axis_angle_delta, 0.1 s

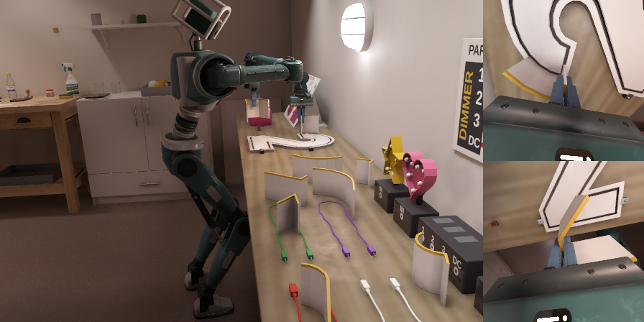R 290 42 191, 0 1 -100, -26 -97 -1, 5. L 526 19 91, 0 0 -100, -97 26 0, 5. Base. Camera -342 -1827 494, 27 92 -28, 95 -30 -5

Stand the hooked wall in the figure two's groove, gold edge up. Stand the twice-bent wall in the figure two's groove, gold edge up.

right position: 0.0 0.0 0.0; gripper: 0.6
left position: 0.0 0.0 -1.1; rotation: -0.17 -0.98 0.14 0.1; gripper: 0.7
base: 0.0 0.0 0.0
